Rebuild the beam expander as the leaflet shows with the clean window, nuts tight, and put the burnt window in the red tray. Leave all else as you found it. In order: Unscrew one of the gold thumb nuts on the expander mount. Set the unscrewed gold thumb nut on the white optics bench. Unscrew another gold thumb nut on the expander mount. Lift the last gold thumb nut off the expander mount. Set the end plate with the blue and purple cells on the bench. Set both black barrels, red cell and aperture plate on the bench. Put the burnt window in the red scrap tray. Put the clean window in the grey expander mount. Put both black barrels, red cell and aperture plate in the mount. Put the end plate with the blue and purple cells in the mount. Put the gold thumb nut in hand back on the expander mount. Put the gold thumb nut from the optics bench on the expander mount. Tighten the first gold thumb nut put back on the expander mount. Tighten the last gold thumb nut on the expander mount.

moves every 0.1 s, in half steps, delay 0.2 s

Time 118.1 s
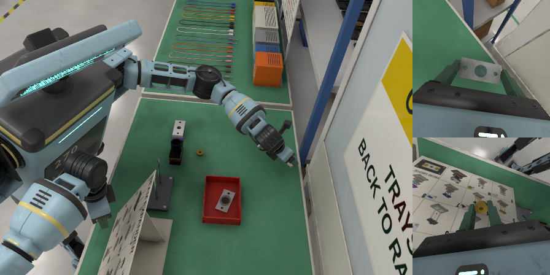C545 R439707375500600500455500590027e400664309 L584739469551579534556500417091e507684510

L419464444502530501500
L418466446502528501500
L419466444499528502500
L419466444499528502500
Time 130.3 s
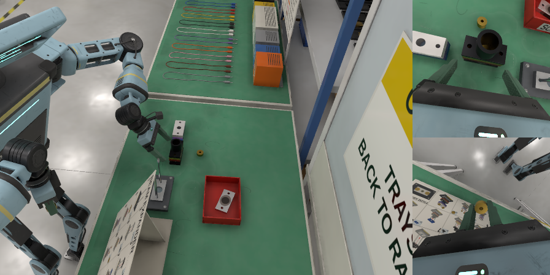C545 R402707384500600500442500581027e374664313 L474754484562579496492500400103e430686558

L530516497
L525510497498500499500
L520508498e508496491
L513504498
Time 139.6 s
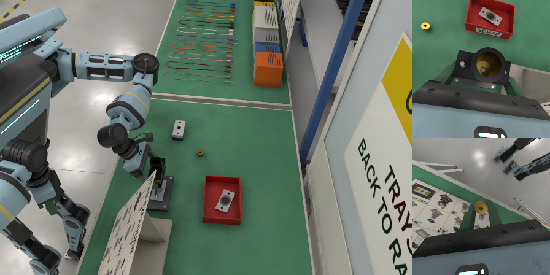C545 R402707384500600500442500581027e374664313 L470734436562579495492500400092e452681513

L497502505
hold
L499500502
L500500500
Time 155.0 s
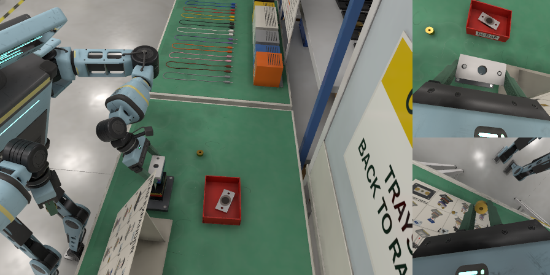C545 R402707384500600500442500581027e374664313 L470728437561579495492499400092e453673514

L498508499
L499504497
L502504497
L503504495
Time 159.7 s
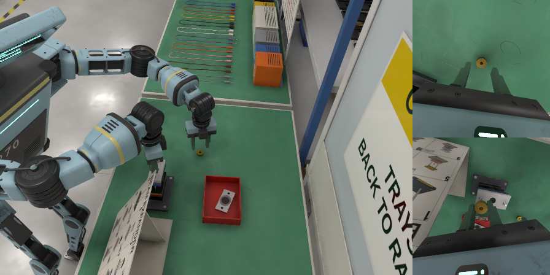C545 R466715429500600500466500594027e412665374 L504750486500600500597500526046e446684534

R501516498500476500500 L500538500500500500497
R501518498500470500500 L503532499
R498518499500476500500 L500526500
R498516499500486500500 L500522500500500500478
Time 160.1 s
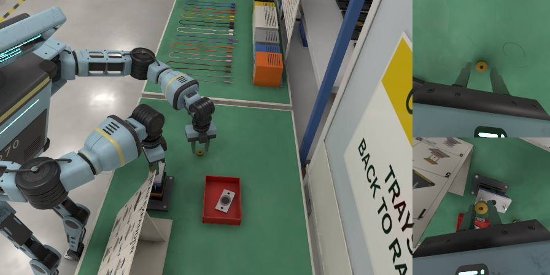C545 R466718429500600500450500587027e412667374 L505757486500600500597500526042e445687533

R500516500500492500500 L500514500
R500518500
R500512500
hold
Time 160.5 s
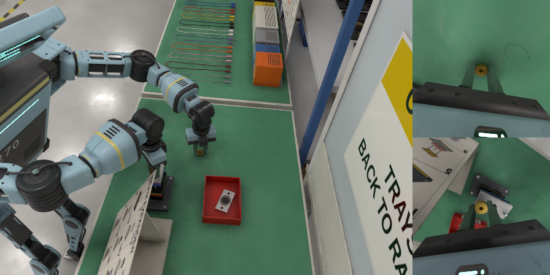C545 R466722429500600500444500583027e412669373 L505759486500600500597500526027e445688532

R500500500
hold
L500500500
R503504499 L500484500500494500500
R503508499500504500500 L500460500500484500500
R500508500500524500500 L496434500500454500500
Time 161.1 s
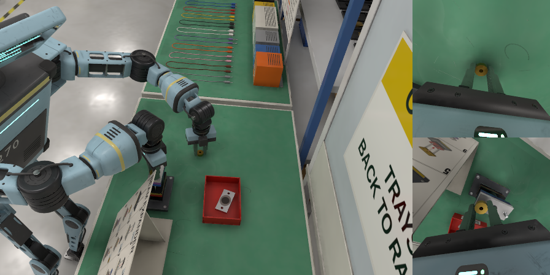C545 R466723429500600500444500583027e412669374 L505758486500600500596500527027e445688533

R501506498501548498504 L487422502500424500500
R501506498501578498500 L479430504500406500500
R501506498500602500500 L471446506499400502500e491474530
R501504498500612500504 L466454505499400502500
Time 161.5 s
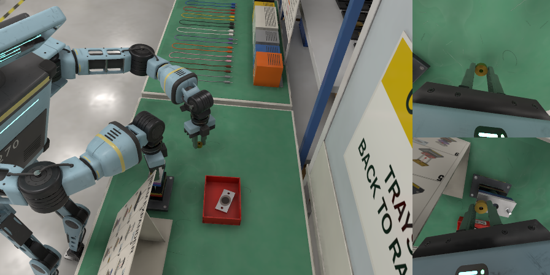C545 R466724429501600501475500597026e412670373 L502744487501600500572500570027e444682537

R501504498501614498500 L466454505501400503500
R501504498501614498500 L467452504501400503500
R500504500501614498500 L467452504501398503500
R500504500501614498500 L466450505500398500500
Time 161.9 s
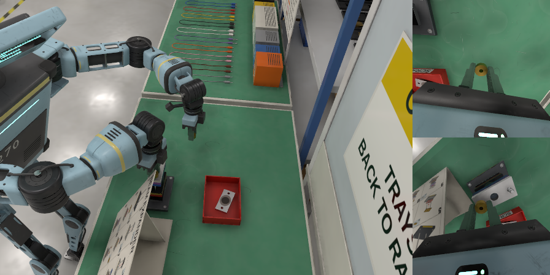C545 R466724429500600500555500584025e412670374 L495734488500600500506500600027e442678543

R500504500501614498500 L465452504502400501500
R500504500501614498500 L466454505501400503500
R500504500501614498500 L468454506499400502500e489480519
R500504500501614498500 L469454505500402500500e490478517
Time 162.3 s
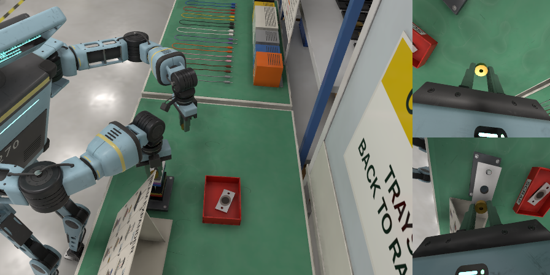C545 R466724429500600499599500515025e412670374 L487723489500600500436500577027e439676548

R503504499502614497500 L469456505502406501500e492482514
R503504499502614497500 L475466503501424503500
R503504499499614497500 L483476501499448502500
R503504499499614497500 L493488500500474500500
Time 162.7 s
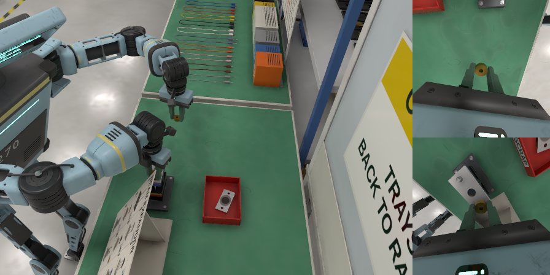C545 R466724429500600500577500436025e412671374 L481714490500600500402500521027e437672551

R503504499501614498500 L500496500500492500500
R503504499501614498500
R503504499499610497500
R503504499499590497500
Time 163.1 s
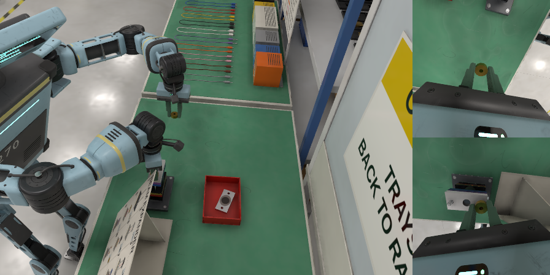C545 R466724429499600500504500400025e412671374 L480712490500600500400500509027e437671552

R503504499501562498512
R503504499500512500500 L500500500
R501502498500464500500
R500500500498424499500
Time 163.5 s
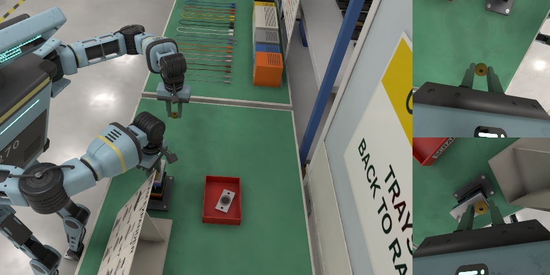C545 R466724429499600500462500408037e412672374 L480713490500600500400500510027e437672552

R500500500498400499500
R500500500500388500500
R500500500499386502500
R500500500499386502500
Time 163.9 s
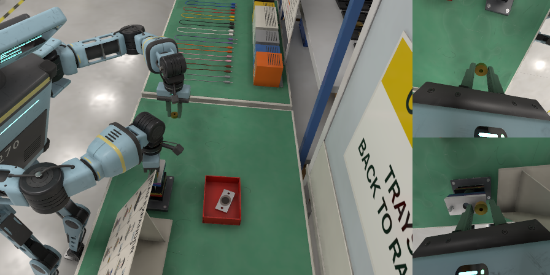C545 R466724429500600500528500404037e412671374 L480712490500600500400500510027e437671552

R500498500499386502500
R500500500500386500500
R500500500500386500500
R500500500499386502500
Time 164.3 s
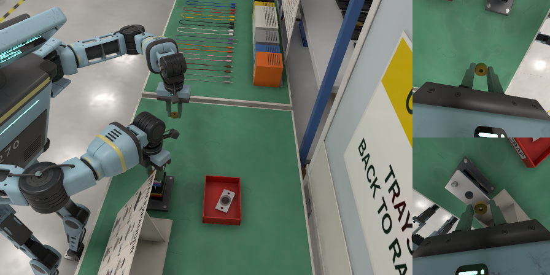C545 R466724429500600500591499458037e412671374 L480712490500600500400500510027e437671552

R500500500499386502500
R500500500499386502500
R500500500499386502500
R500500500500386500500
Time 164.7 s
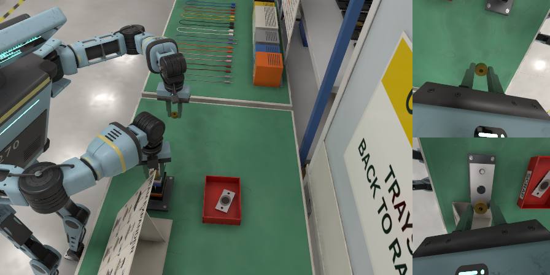C545 R466724429500600500592500540037e412670374 L480712490500600500400500510027e437671552

R500500500500386500500
R500500500499386502500
R500500500499386502500
R500500500499386502500
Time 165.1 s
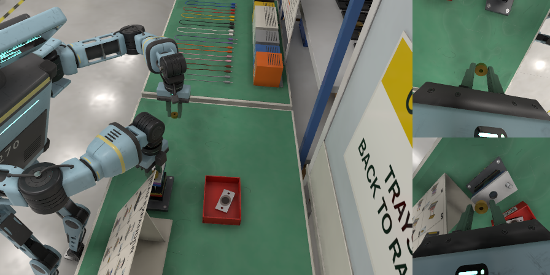C545 R466724429500600500531500595037e412670373 L480712490500600500400500510027e437671552

R500500500500390500500
R499500502500410500500
R500500500500434500500
R500500500500464500500
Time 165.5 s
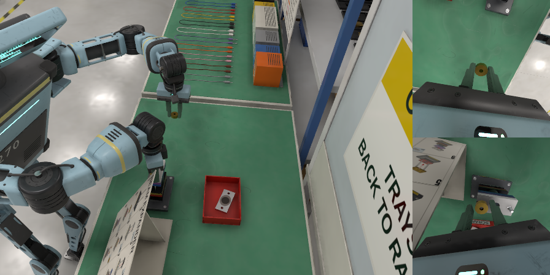C545 R466724429500600500455500589037e412670373 L480712490500600500400500510027e437671552

hold
hold
R500500500500524500483
R500500500500552500500
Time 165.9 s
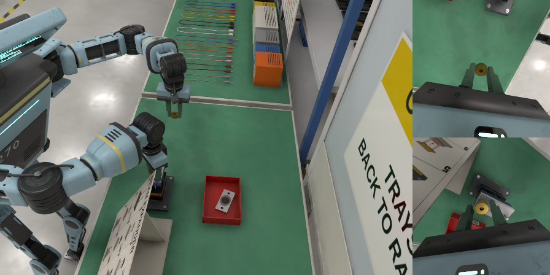C545 R466724429500600501441500581037e412670373 L480712490500600500400500510027e437671552

R500500500500580500500
R501500498500602500500
R501500498500612500500
R501500498501614498500
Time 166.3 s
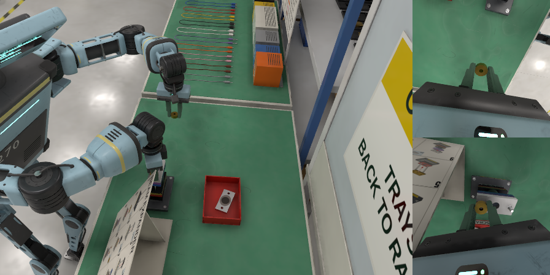C545 R466724429500600500492500600025e412670373 L480712490500600500400500510027e437671552

R501500498501614498500
R501500498501614498500
R501500498501614498500
R501500498501614498500
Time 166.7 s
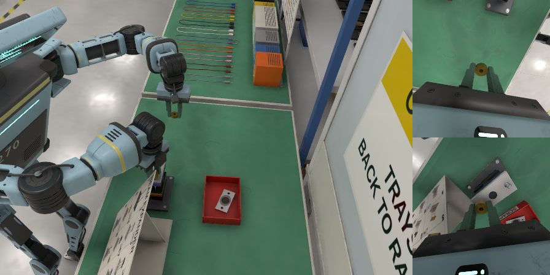C545 R466724429500600500570500572025e412670373 L480712490500600500400500510027e437671552

R501500498501614498500
R501500498501614498500
R501500498499614497500
R501500498499616497500
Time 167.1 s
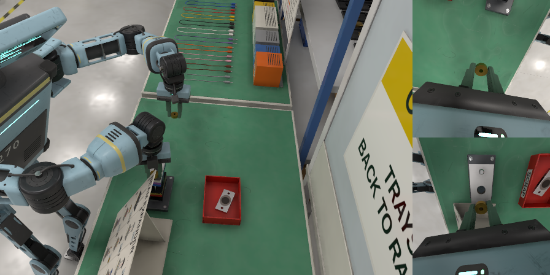C545 R466724429500600500600500495025e412671374 L480712490500600500400500510027e437671552

R501500498499616497500
R501500498499614497500
R501500498501614498500
R501500498501614498500
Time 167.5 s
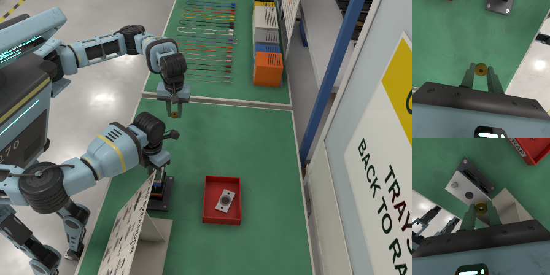C545 R466724429500600500562500422025e412671374 L480712490500600500400500510027e437671552

R501500498499614497500
R501500498498610499500
R501500498500590500500
R501500498501562498512
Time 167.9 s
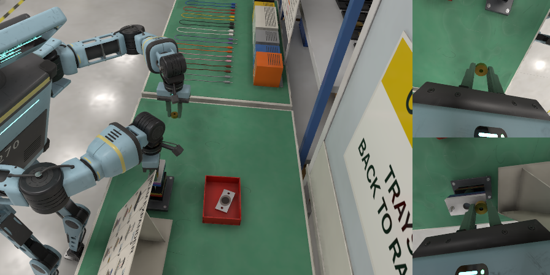C545 R466724429500600500484500401025e412671374 L480712490500600500400500510027e437671552

R501500498500512500500
R500500500500464500500
R499500502500424500500
R500500500500398500500
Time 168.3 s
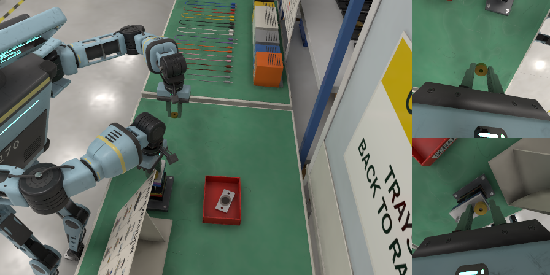C545 R466724429500600500471500404037e412671374 L480712490500600500400500510027e437671552

R500500500499388502500
R500500500497386501500
R499500502500386500500
R500500500500386500500
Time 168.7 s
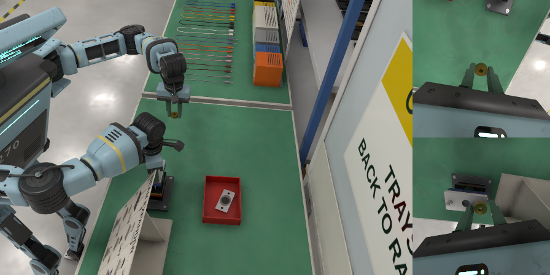C545 R466724429500600500548500412037e412671374 L480712490500600500400500510027e437671552

R500500500499386502500
R500500500499386502500
R500500500500386500500
R500500500500386500500
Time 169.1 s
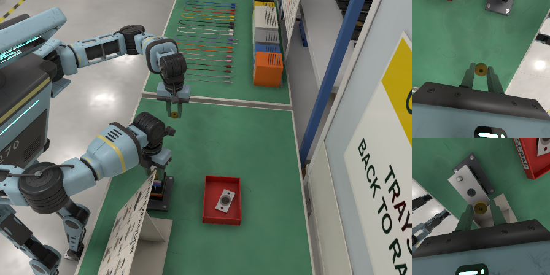C545 R466724429500600500597500477037e412671374 L480712490500600500400500510027e437671552

R500500500499386502500
R500500500499386502500
R500500500500386500500
R500500500500386500500
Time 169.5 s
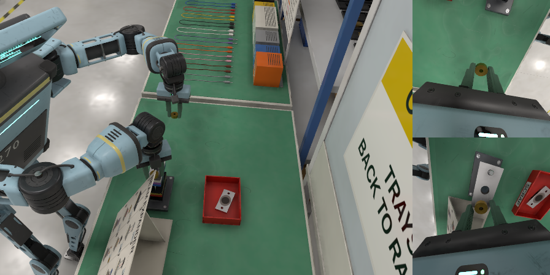C545 R466724429500600500581500558037e412670374 L480712490500600500400500510027e437671552

R500500500499386502500
R502500501499386502500
R502500501500388500500
R500500500500390500500
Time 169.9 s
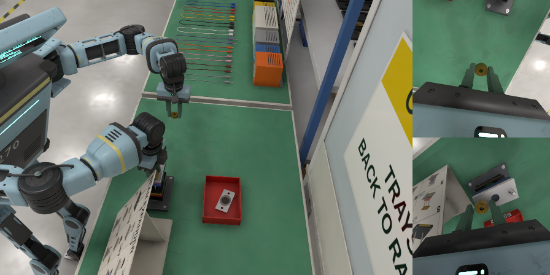C545 R466724429500600500510500599037e412670374 L480712490500600500400500510027e437671552

R498500499500410500500
R500500500500434500500
R500500500498464499500
hold
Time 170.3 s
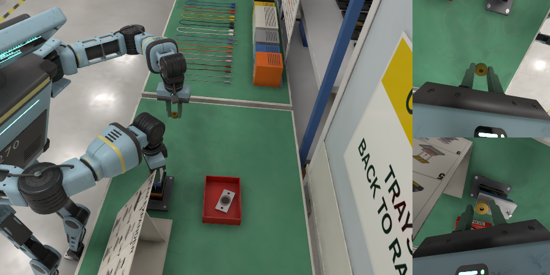C545 R466724429500600501446499584037e412670373 L480712490500600500400500510027e437671552

hold
hold
R500500500500524500483
R500500500502552501500
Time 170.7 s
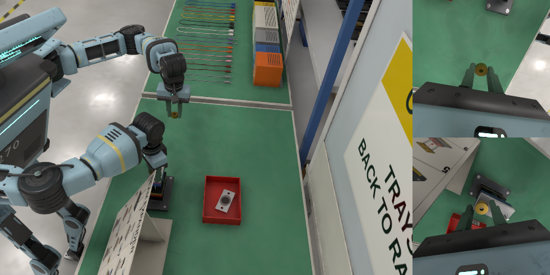C545 R466724429501600500442500581037e412670373 L480712490500600500400500510027e437671552

R500500500502580501500
R501500498500602500500
R501500498501612498500
R501500498501614498500
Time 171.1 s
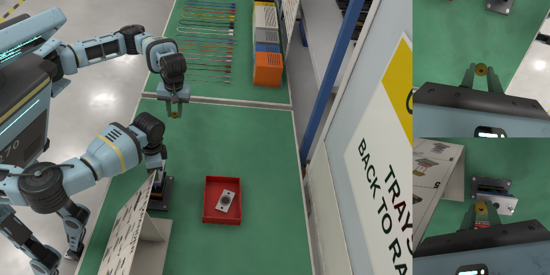C545 R466724429500600500493500600025e412670374 L480712490500600500400500510027e437671552

R501500498501614498500
R501500498501614498500
R501500498501614498500
R501500498501614498500
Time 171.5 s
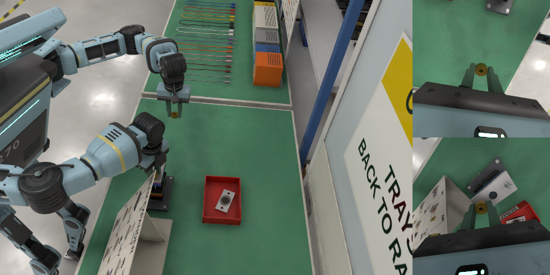C545 R466725429500600500570500571025e412670373 L480712490500600500400500510027e437671552

R501500498501614498500
R501500498501614498500
R501500498501614498500
R501500498499614497500
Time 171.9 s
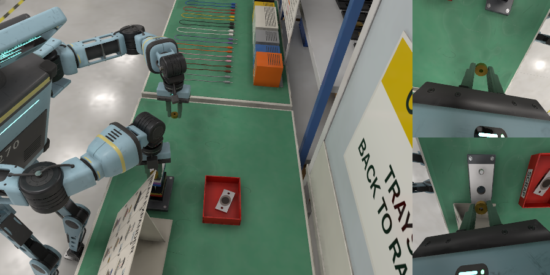C545 R466725429500600500600500495025e412671374 L480712490500600500400500510027e437671552

R501500498499614497500
R501500498499614497500
R501500498499614497500
R501500498499614497500
